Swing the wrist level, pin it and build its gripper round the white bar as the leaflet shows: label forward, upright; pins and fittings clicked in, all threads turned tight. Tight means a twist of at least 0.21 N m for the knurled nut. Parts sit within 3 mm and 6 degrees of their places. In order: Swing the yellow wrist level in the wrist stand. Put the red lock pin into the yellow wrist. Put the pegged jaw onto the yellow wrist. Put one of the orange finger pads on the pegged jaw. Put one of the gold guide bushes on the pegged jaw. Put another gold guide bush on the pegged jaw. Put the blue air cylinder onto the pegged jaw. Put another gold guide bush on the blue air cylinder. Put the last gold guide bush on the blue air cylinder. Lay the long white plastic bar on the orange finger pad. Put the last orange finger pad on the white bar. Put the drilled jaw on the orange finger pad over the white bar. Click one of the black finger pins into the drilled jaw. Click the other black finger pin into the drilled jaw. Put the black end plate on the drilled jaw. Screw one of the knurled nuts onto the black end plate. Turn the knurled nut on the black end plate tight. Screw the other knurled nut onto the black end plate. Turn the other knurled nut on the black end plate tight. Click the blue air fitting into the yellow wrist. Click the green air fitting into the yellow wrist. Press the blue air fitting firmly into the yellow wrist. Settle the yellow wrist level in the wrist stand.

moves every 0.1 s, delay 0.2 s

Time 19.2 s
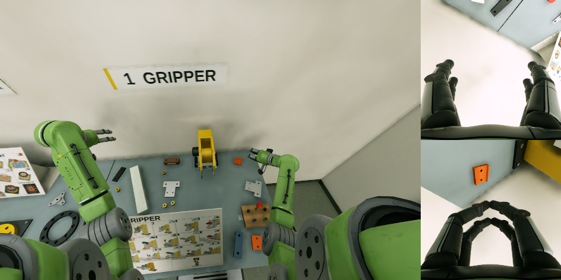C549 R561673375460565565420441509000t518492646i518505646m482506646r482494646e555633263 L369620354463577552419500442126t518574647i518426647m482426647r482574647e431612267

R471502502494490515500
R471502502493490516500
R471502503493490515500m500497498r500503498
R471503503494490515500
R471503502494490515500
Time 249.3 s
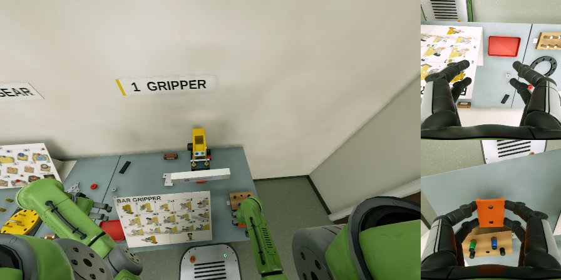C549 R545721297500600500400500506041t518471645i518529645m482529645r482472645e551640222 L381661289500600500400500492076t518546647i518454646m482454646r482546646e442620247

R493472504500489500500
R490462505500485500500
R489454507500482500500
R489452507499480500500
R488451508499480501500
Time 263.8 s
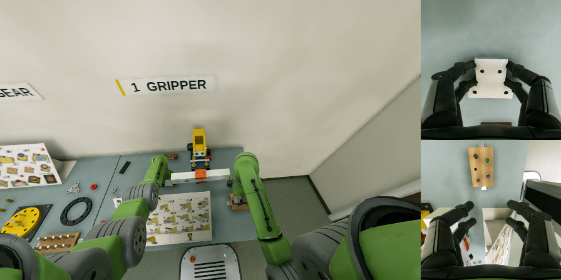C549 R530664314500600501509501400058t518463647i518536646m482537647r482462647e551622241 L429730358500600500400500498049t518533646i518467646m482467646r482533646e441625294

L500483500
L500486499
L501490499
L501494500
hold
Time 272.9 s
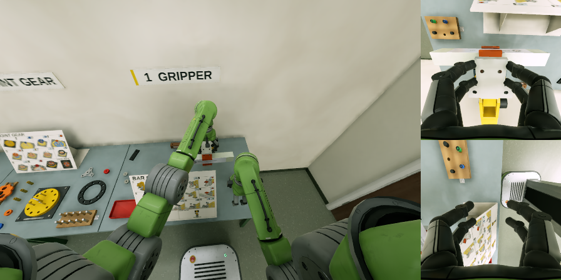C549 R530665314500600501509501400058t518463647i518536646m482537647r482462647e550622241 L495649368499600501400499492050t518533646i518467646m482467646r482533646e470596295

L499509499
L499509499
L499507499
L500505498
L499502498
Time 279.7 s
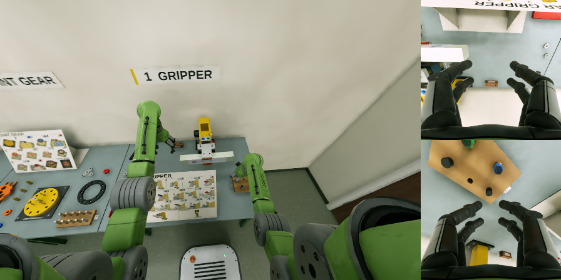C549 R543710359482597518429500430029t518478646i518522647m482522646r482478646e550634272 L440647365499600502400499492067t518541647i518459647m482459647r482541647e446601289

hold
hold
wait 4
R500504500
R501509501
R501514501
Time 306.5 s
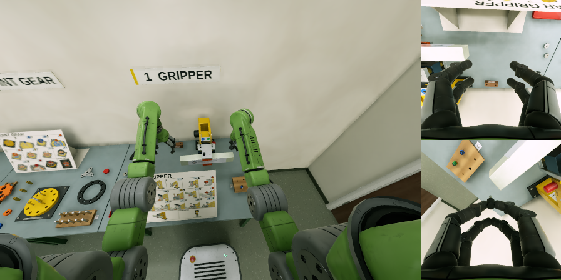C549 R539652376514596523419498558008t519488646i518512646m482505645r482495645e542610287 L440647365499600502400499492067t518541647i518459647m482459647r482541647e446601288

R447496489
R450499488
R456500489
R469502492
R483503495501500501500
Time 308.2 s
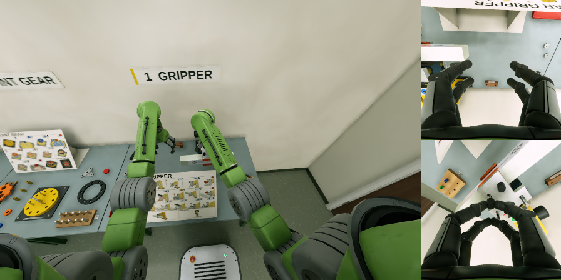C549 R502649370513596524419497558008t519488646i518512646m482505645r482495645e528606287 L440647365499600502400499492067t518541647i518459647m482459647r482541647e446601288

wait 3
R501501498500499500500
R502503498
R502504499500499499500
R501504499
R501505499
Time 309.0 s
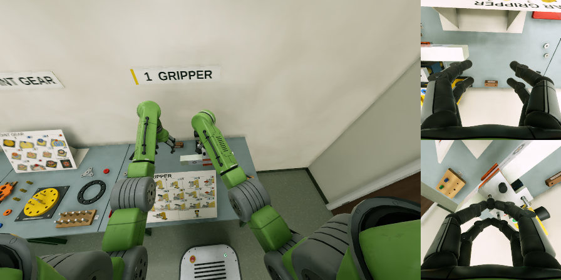C549 R502650369513596524418497557008t519488646i518512646m482505645r482495645e529606287 L440647365499600502400499492067t518541647i518459647m482459647r482541647e446601288

R501506499
R501506499
R500505499
R500505499
R500504499
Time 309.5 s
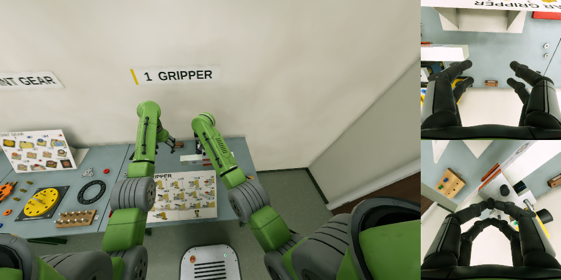C549 R502654370514596524418498557008t519488646i518512646m482505645r482495645e529607287 L440647365499600502400499492067t518541647i518459647m482459647r482541647e446601288

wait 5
Rt500511495i500482492m500483491r500517491
Rt500499500i500499500m500499500r500501500
Ri500501500m500501500r500499500
Rt500499500i500502500m500501500r500499500
Rt500499499m500501499r500499499
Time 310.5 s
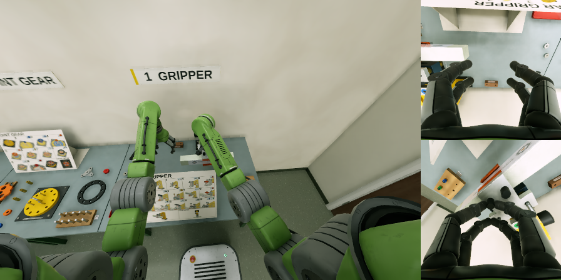C549 R502655370514596524418497557010t519487646i518513646m482506646r482494646e529608287 L440647365499600502400499492067t518541647i518459647m482459647r482541647e446601288

Rt500498499i500502499m500502499r500498499
Rt500494500i500506500m500510500r500490500
Rm500511501r500489501
Rt500497501i500503501m500509501
Rt500500501
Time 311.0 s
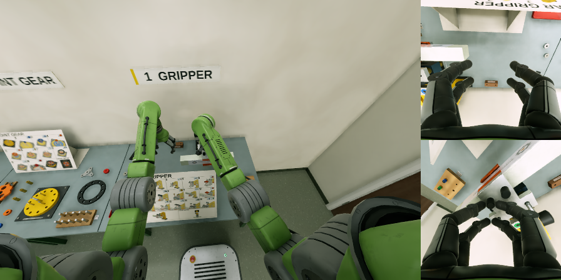C549 R502655370514596524418497557018t519483645i518517646m482510646r482490645e529608287 L440647365499600502400499492067t518541647i518459647m482459647r482541647e446601288

R501497498m500502500
R501493498r500499500
R500489498
R500488499
R500491499
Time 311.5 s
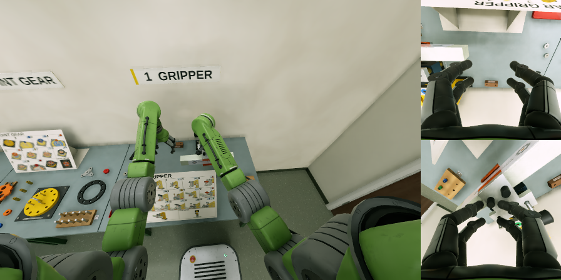C549 R502654370514596524418497557024t519480647i518520647m482519647r482481646e529608287 L440647365499600502400499492067t518541647i518459647m482459647r482541647e446601288

hold
hold
hold
Rt500505500i500495500m500495500r500504500
hold
Rt500505500i500495500m500495500r500504500
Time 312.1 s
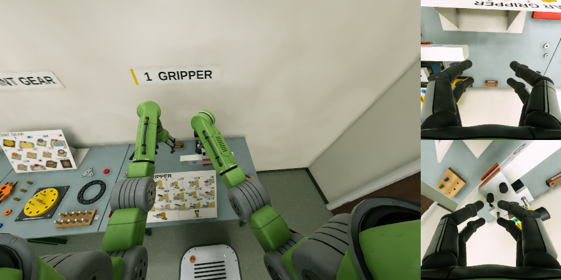C549 R502650370514596524418497557023t519480647i518520647m482519646r482481646e528606287 L440647365499600502400499492067t518541647i518459647m482459647r482541647e446601288

Rt500505500i500495500m500495500r500505500
Rt500505500i500495500m500495500
Rt500505500i500495500m500495500r500505500
Rt500505500i500495500m500495500r500505500
Rt500505500i500495500m500495500r500505500
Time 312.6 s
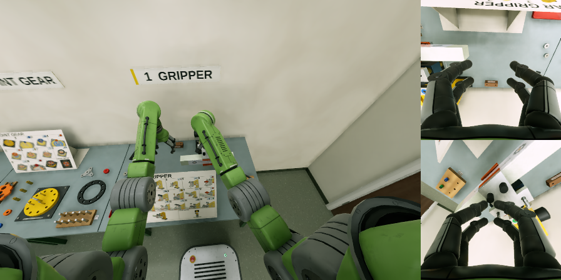C549 R502650370514596524418497557008t519489647i518512647m482512647r482487646e528606287 L440647365499600502400499492067t518541647i518459647m482459647r482541647e446601289

Rt500504500i500495500m500495500r500505500
Rt500501500i500498500m500499500r500502500
Rt500510495i500486493m500487493r500513494
R501502499t500505498i500493497m500493497r500506497
R501504499r500505498
R501505499m500495498
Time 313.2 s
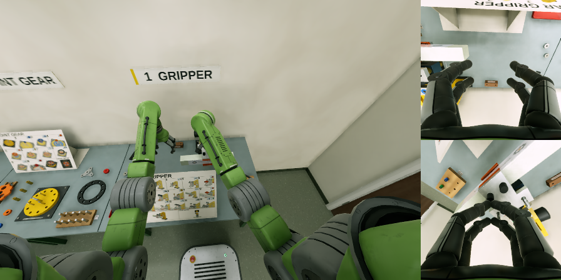C549 R502650370514596524418497557000t519495647i518507647m482506646r482493646e528606287 L440647365499600502400499492067t518541647i518459647m482459647r482541647e446601288

R501506498t500507497i500490496m500491496r500509496
R501508499
R501510499
R501512499
R501512499
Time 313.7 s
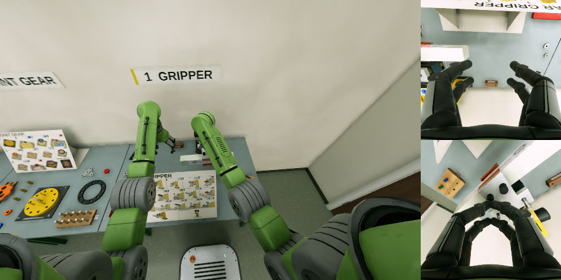C549 R502651370513596524418497557000t519494647i518506647m482505646r482494646e529607288 L440647366499600502400499492067t518541647i518459647m482459647r482541647e446602289

R501512499
hold
hold
R501510499
R501506498
R501502498t500505498i500493497m500493497r500506497
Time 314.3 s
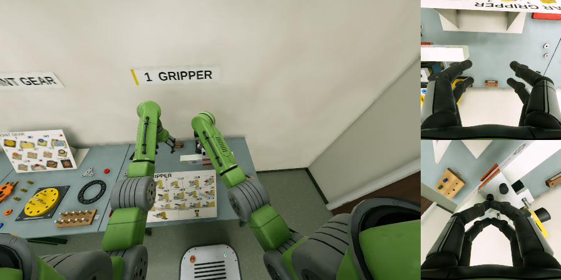C549 R502652371513596524418497557000t519494647i518506646m482505646r482494646e528607289 L440647366499600502400499492067t518541647i518459647m482459647r482541647e446602290

R501497498t500497499i500502499m500502499r500498499
R501496498t500488500i500511500m500512500r500489500
R501496498t500486500i500514500m500515500r500486500
R501499498t500489500r500489501
R501503498t500495500
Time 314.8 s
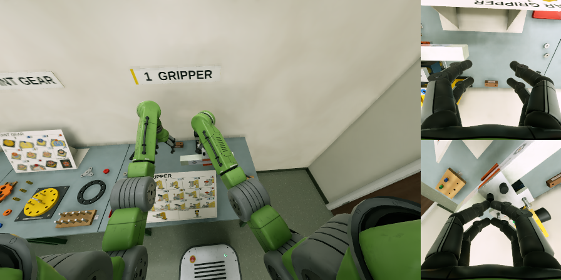C549 R502651369513596523418497557003t519490646i518509646m482508646r482490646e529606287 L440647365499600502400499492067t518541647i518459647m482459647r482541647e446601288

R500506499
R500507500r500499500
R500506500
R501507499
R501505498
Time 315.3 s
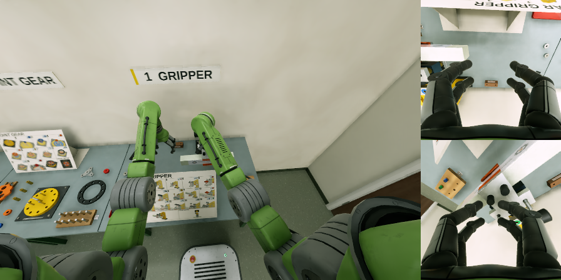C549 R502653370514596524418498557026t519479647i518520646m482521646r482480647e528607287 L440647365499600502400499492067t518541647i518459647m482459647r482541647e446601289

R501502498
hold
hold
Rt500505500i500496500m500496500r500505500
hold
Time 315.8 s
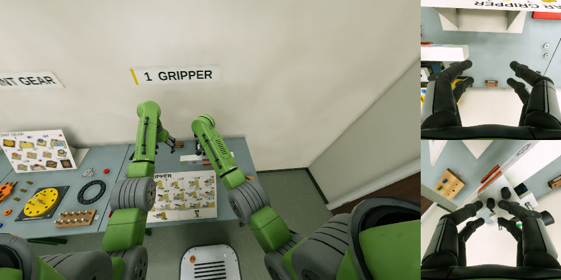C549 R502655370514596524418497557026t519479647i518521646m482521646r482479647e529608287 L440647365499600502400499492067t518541647i518459647m482459647r482541647e446601289

Rt500505500i500496500m500496500r500505500
Rt500505500i500496500m500496500r500505500
Rt500505500i500496500m500496500r500505500
Rt500505500i500496500m500496500r500505500
Rt500500499i500500501m500496500r500505500
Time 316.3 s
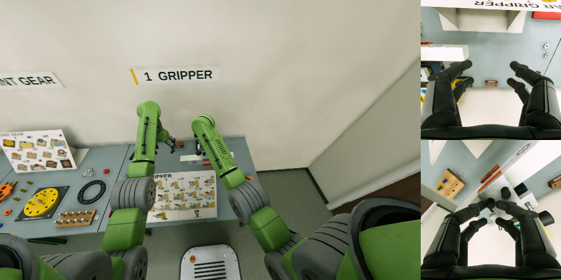C549 R502655370514596524418498557014t519486647i518515646m482515646r482486647e529608287 L440647365499600502400499492067t518541647i518459647m482459647r482541647e446601288

Rt500499499m500496500r500505500
Ri500500499m500496500r500505500
Ri500500499m500496500r500505500
Rm500496500
Rm500495500
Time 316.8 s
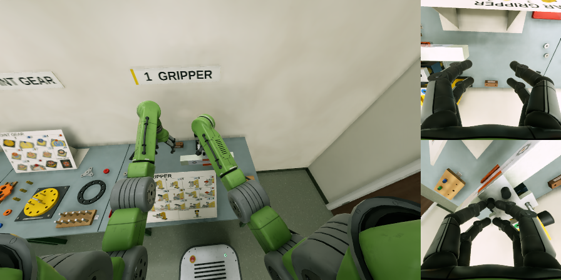C549 R502655370514596524418497557014t519485647i518515647m482510646r482493647e529608287 L440647365499600502400499492067t518541647i518459647m482459647r482541647e446601289

Rt500506498i500491497m500491496r500510495
Rt500520491i500472486m500474484r500528483
Rt500530482i500459472m500461469r500541467
Rt500532479i500456468m500458465r500544462
R500498499
R500495499t500531480r500543463
hold
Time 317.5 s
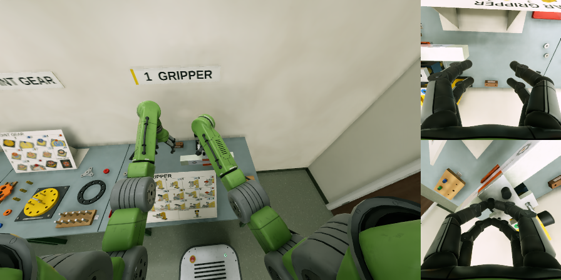C549 R502655370514596524418498557008t519489645i518512645m482505645r482496646e529608287 L440647365499600502400499492067t518541647i518459647m482459647r482541647e446601288

R501497499t500530481
R501498498
hold
hold
hold
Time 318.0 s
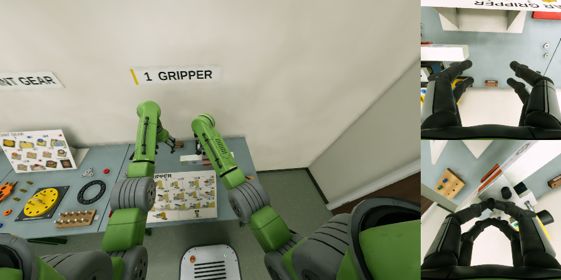C549 R502654369514596524418498557008t519489645i518513645m482505645r482496646e529608287 L440647365499600502400499492067t518541647i518459647m482459647r482541647e446601288

R500500498
R500501499
R501501499
R501501499t500524487i500465478m500466477r500535475
Rt500508497i500486495m500487494r500514494
Rt500499500i500500501m500500501r500499500
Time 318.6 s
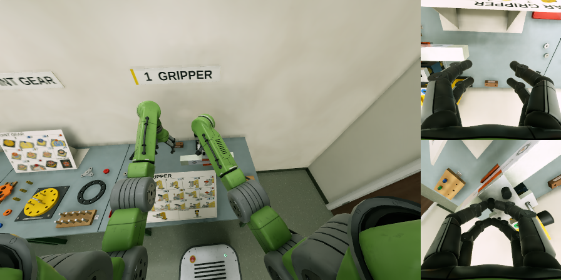C549 R502655370514596524418498557008t519489645i518513645m482505645r482496646e529608287 L440647365499600502400499492067t518541647i518459647m482459647r482541647e446601288

Ri500501500m500501500
R501500499t500499499i500502499m500501499r500499499
Rt500499499i500502499m500502499r500499499
Rt500495500i500505500m500507500r500494500
Rt500492500i500507500m500511500r500487500
Rt500494501i500505501m500510501
Rt500498501i500501501r500492500
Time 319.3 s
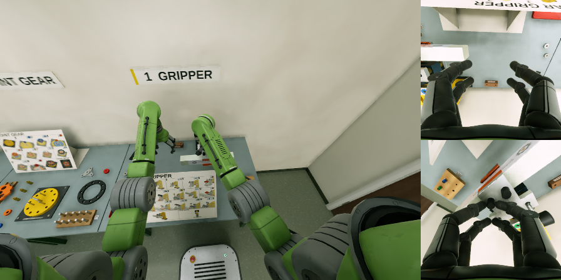C549 R502655370514596524418497557016t519484645i518516646m482510646r482492646e529608287 L440647365499600502400499492067t518541647i518459647m482459647r482541647e446601289

Rt500501501
Ri500499500
Rm500501500r500499500
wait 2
R500492498
R502484498
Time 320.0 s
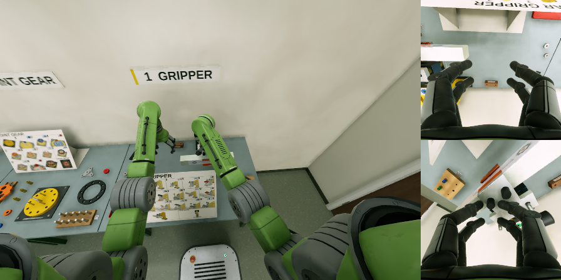C549 R502655370514596524418497557024t519480647i518520647m482520647r482480646e529608287 L440647365499600502400499492067t518541647i518459647m482459647r482541647e446601288

R513477500
R526477503500501500500
R540482506
R550490508500502499500
R555494508501502499500
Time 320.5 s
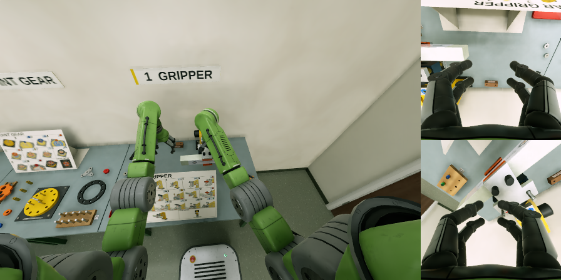C549 R507647370514596524418497557024t519480647i518520647m482520647r482480646e531605287 L440647365499600502400499492067t518541647i518459647m482459647r482541647e447601289

R555495506501502499500
R554494501500503499500
R554494497500503499500
R554494492501502498500
R553494488501502498500
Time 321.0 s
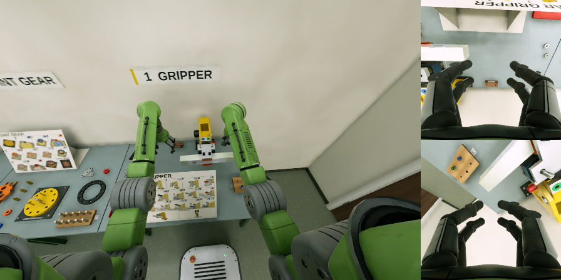C549 R535644374515596524420497560024t519480647i518520647m482520647r482480646e540606286 L440647365499600502400499492067t518541647i518459647m482459647r482541647e446601288

R552494484500503498500
R551494480500503499500
R550495478500502499500
R549495476500502499500
R547495473500502498500
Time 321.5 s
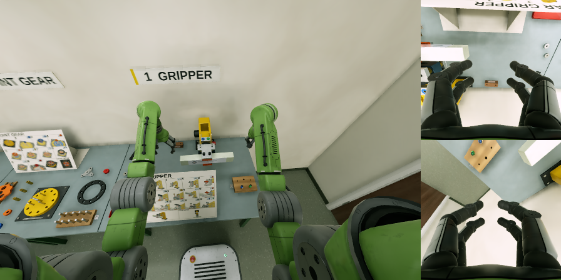C549 R563641368518595524423498564024t519480647i518520647m482520647r482480646e550607280 L440647365499600502400499492067t518541647i518459647m482459647r482541647e446601289

R546495470500503498500
R544495468
R543495466500502499500
R542495465501503498500
R541496463
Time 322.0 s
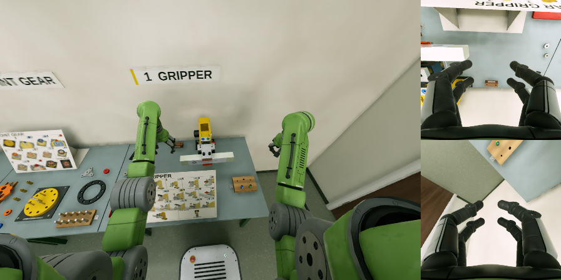C549 R588638353520595524425499566024t519480647i518520647m482520647r482480646e555609270 L439647365499600502400499492067t518541647i518459647m482459647r482541647e446601289

R540496463500502499500
R539496463500503499500
R538496464
R535497467499502498500
R527497475
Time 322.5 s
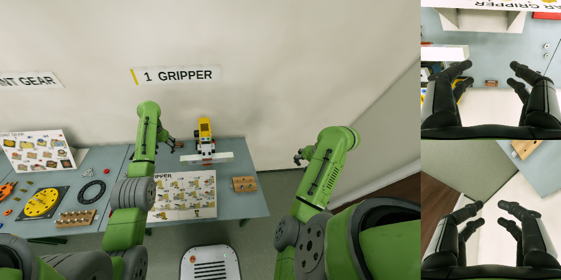C549 R610636335522594525428498569024t519480647i518520647m482520647r482480646e557611262 L439647366499600502400499492067t518541647i518459647m482459647r482541647e446601289

R516498483500501499500
R507498491
hold
R500499499
hold
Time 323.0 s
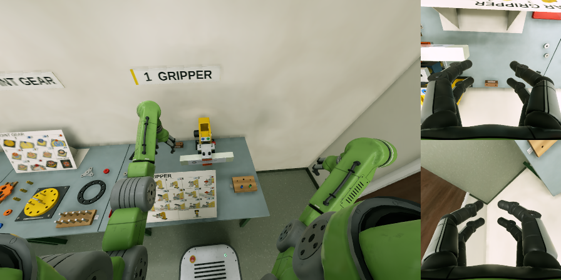C549 R622635324524594525429499571024t519480647i518520647m482520647r482480646e559611259 L439647366499600502400499492067t518541647i518459647m482459647r482541647e446601289

hold
B503504500
B511512500
B520521500
B527529500
